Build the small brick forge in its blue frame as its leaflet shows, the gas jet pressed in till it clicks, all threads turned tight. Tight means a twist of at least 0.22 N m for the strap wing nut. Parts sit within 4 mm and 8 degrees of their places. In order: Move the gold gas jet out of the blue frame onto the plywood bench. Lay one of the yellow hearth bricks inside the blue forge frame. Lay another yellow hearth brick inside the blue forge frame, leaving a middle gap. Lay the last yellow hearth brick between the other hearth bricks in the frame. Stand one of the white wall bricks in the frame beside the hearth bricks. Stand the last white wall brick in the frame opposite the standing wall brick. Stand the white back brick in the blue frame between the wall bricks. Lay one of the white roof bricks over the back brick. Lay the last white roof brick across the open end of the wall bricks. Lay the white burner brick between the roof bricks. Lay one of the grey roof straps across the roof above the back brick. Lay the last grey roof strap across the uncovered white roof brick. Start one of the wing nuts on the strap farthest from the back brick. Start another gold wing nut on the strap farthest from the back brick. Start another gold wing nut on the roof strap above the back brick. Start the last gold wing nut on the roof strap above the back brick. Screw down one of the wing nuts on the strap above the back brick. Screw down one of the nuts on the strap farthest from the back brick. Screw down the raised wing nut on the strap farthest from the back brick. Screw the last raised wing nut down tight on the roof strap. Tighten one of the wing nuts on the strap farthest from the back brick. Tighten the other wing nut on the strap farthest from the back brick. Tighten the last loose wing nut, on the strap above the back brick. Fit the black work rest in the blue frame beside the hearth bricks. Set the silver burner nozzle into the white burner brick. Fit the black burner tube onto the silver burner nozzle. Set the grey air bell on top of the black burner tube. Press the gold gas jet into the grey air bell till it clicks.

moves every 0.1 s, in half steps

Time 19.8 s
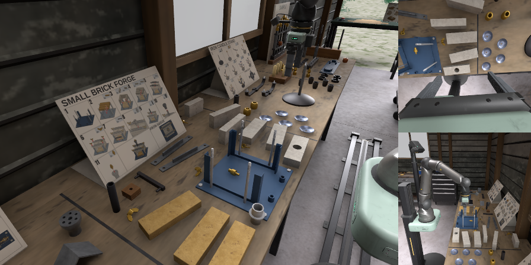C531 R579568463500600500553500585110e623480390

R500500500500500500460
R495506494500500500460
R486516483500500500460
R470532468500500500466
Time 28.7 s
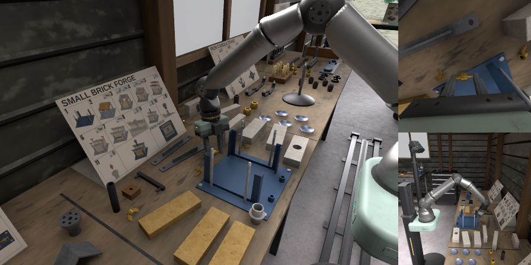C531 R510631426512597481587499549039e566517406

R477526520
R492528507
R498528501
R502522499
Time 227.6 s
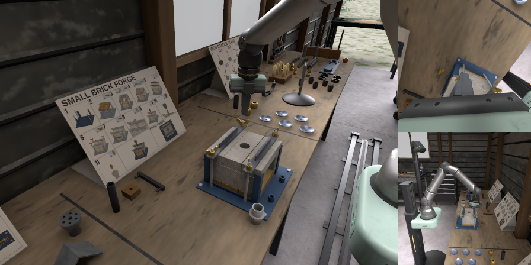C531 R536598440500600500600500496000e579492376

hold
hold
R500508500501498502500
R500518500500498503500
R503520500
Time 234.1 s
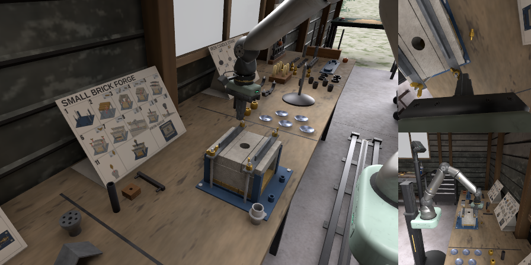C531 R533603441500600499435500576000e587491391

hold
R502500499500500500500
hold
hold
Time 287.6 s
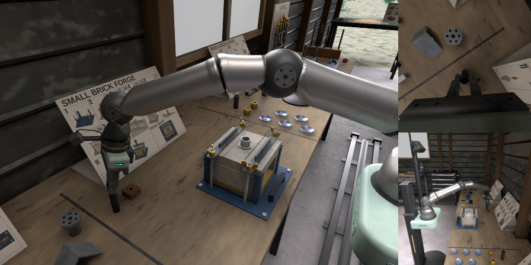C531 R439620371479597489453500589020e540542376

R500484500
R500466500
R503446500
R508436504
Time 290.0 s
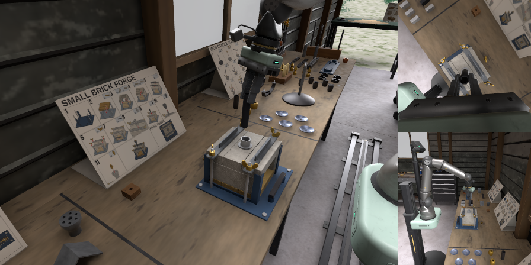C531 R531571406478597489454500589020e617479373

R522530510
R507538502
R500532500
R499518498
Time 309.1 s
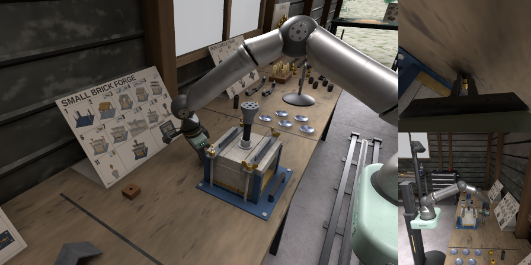C531 R502638428528595513456501590011e560530414

R500484500
R500462500
R500434500e520466496
R500410500e526456494
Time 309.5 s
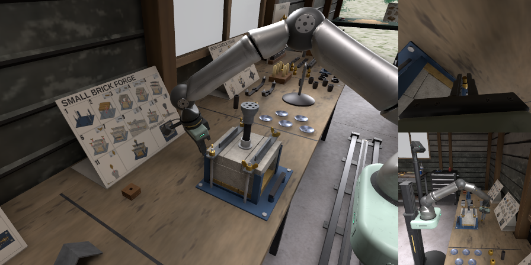C531 R502627428528595513455500590011e562526413

R500396500e529450488
R500392500e528452484
R500392500e527456485
R502392499e527460485
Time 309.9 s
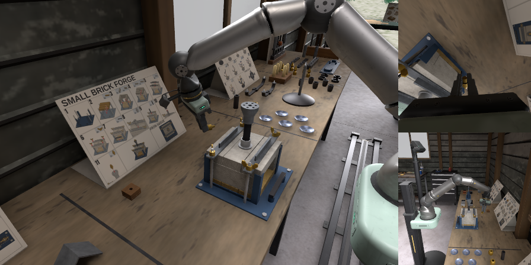C531 R502603428528595513456500590011e569515410

R503394497498500504500
R508398494493498511500
R517402486484496521500
R526414481477494532500
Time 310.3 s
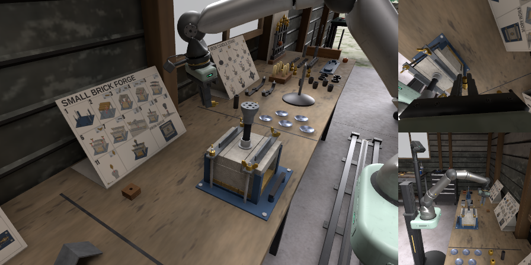C531 R505581426515599506453502588011e580504408

R530436477474494540500
R532456473469494544500
R532468473468492545500
R533474474468492545500
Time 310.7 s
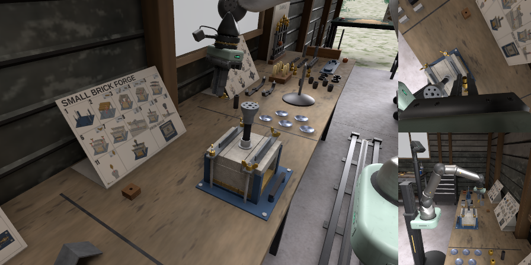C531 R512571420482597484447505585011e604491406

R533474474468494545500e599478503
R533472474468494545500e597488510
R535472473468492545500e595500520
R535472473468492545500e598514535
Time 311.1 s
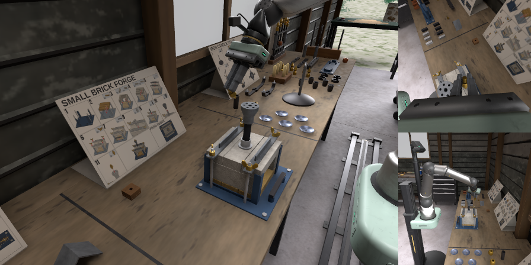C531 R520565414453579461441505581011e625488407

R538468476468492545500e603532554
R538466476468492545500
R538468476468492545500
R539470478471492543500
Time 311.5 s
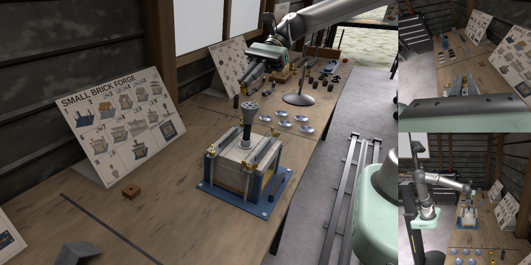C531 R528558409433548443436502576011e647498421

R533478483477494535500
R522492486482496525500
R512514493490498513500
R504530499497500505500
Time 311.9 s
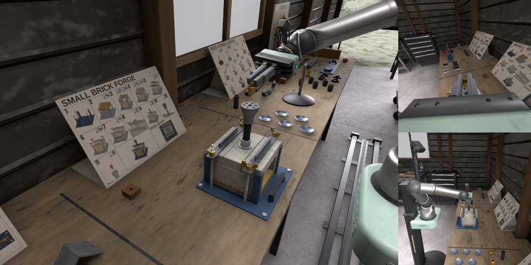C531 R532559406428530437434500575011e660513432

R499528498
R500520500
hold
R500502500
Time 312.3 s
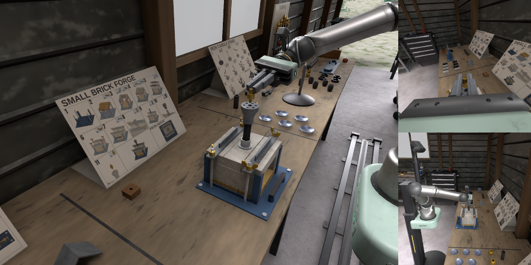C531 R532562406428530437434499575011e660516435

hold
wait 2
R500506500502500499500
R500512500
R500514500
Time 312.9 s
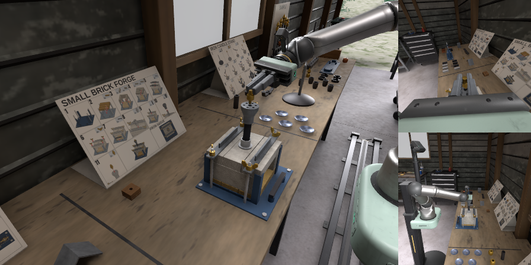C531 R532563406429531437434499575011e659516435

R500510500
R500506500502500499500
hold
hold
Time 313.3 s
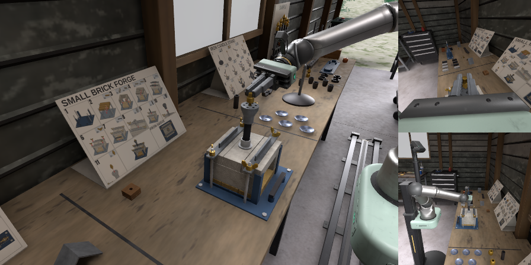C531 R532565406429531437434499575011e659516435

R500506500
R500514500
R500516500
R499514498
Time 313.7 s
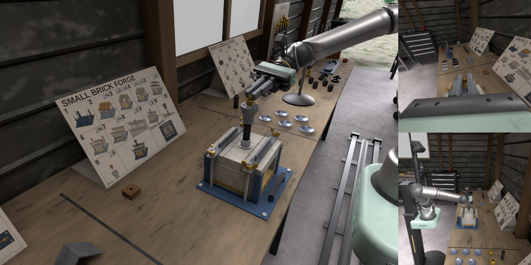C531 R532567406429531437434499575011e659518437

R499514498
R497520500
R497520500
R497520500
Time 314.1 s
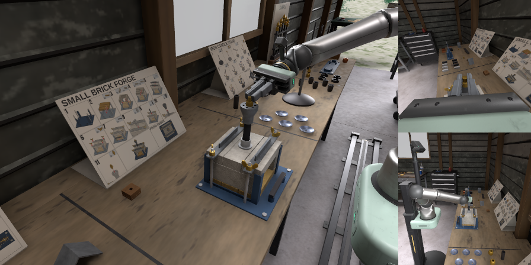C531 R532568406428529437434499575011e659520439

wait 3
R497520500
hold
hold
R498514501
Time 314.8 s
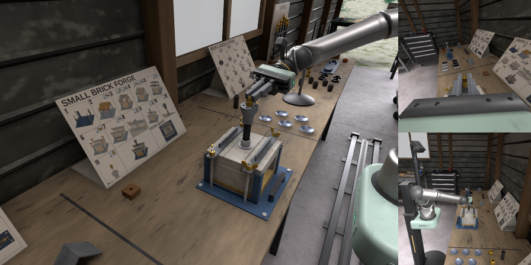C531 R532568406428528436434499575011e659521439

R500510500
R501504502
R501498502
R498496501
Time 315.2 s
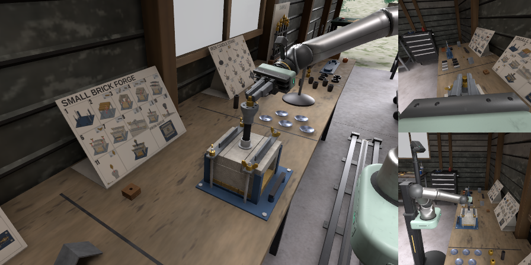C531 R532568406429531437434499575011e659519437

R498494501
R501494502
hold
hold
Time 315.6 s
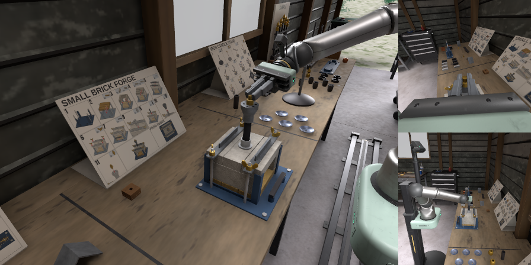C531 R532567406429532437434499575011e659518437

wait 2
R500502500
R500504500
R500504500
R500504500
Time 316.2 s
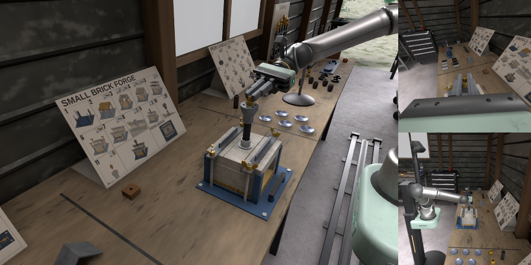C531 R532568406429532437434499575011e659518437

hold
hold
R500502500500500500523
hold
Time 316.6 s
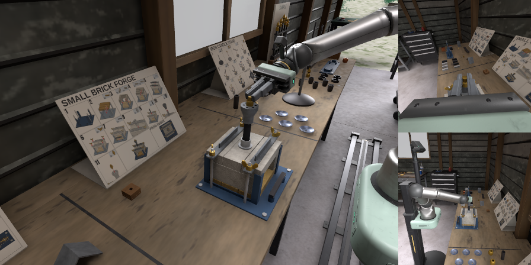C531 R532568406429531437434500575015e659519437

hold
hold
R501500502
R507490505
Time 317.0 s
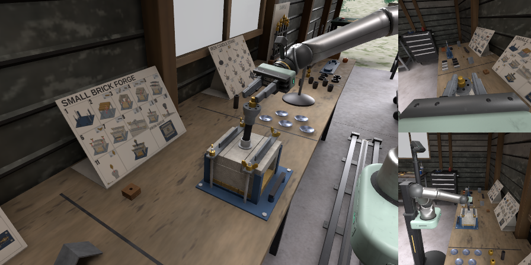C531 R532568406429531437434500575034e659519437

R515478511500500500540e512478480
R528460524500500500540e524470467
R541446536500500500532
R550442544
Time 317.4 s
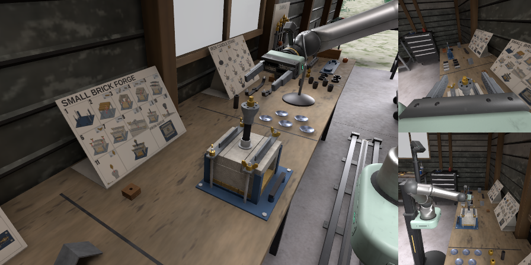C531 R538560411429531437434500575080e664513431

R551448546
R542460538
R530472527
R516484516
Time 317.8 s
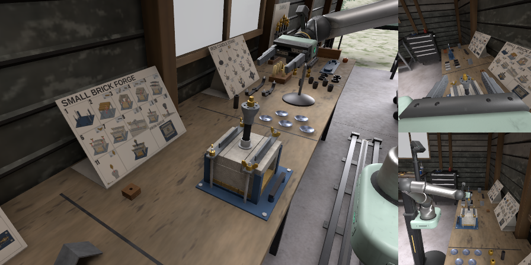C531 R548550420429531437434500575080e671511424

R509490508
hold
hold
hold
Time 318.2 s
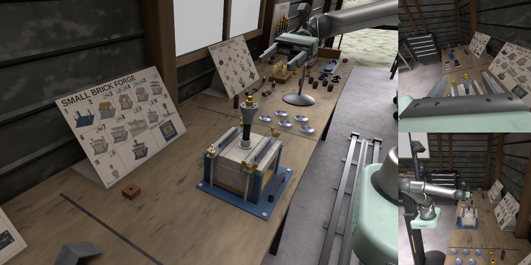C531 R549549421429531437434500575080e672510423

hold
hold
hold
hold
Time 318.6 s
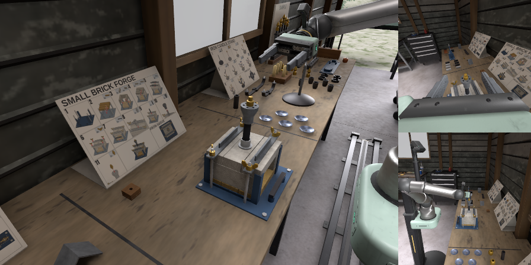C531 R549549421429531437434500575080e672510423

hold
hold
hold
hold
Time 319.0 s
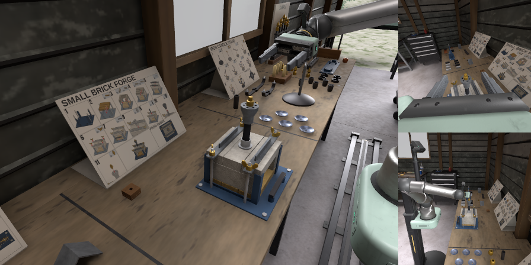C531 R549549421429531437434500575080e672510423

hold
hold
hold
hold
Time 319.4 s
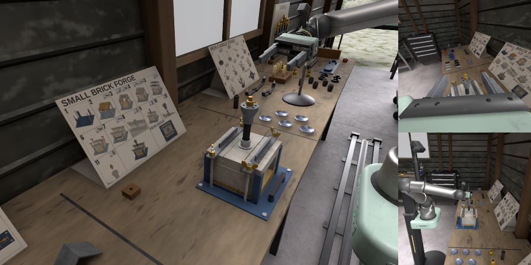C531 R549549421429531437434500575080e672510423

done
